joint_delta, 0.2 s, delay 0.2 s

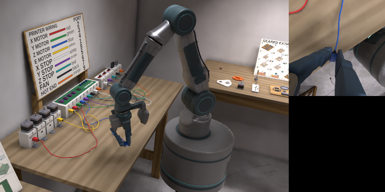R joints -44 17 130 1 42 -86, 284 250 907, -12 -10 -99, -77 -62 16, 15. Torso joints 143. Base. Camera -115 1342 1701, 26 -86 -43, -94 -33 7

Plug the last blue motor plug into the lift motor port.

R560516439526546596485 B500500500
